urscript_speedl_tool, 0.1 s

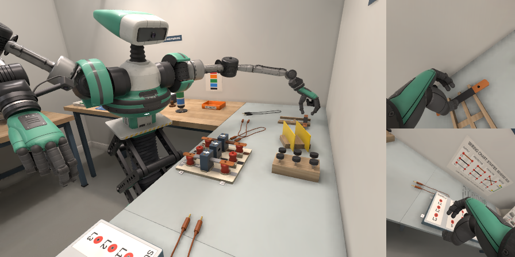R -287 223 364, 1 100 0, 78 0 -63, 40, tips 15 19 124, 24 74 125, 6 74 126, -10 41 66, -22 39 60. L 597 351 1065, 0 100 0, -87 0 49, 29, tips 15 -25 124, 24 -69 125, 6 -69 125, -10 -40 66, -21 -39 60. Base. Camera 1216, -2 36 93, 100 6 0

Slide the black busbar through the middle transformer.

speedl(in_tool([0.000, 0.000, 0.000, 0.00, 0.00, 0.00]), a=5) # right
rq_move(149) # right
set_thumb([0.000, 0.000, 0.000]) # right
set_index([0.000, 0.000, 0.000]) # right
set_middle([0.000, 0.000, 0.000]) # right
set_ring([0.000, 0.000, 0.000]) # right
set_little([0.000, 0.000, 0.000]) # right
speedl(in_tool([0.002, 0.001, 0.009, 0.00, 0.00, 0.00]), a=5) # left
rq_move(177) # left
set_thumb([0.000, 0.000, 0.000]) # left
set_index([0.000, 0.000, 0.000]) # left
set_middle([0.000, 0.000, 0.000]) # left
set_ring([0.000, 0.000, 0.000]) # left
set_little([0.000, 0.000, 0.000]) # left
set_base([0.000, 0.000, 0.00])
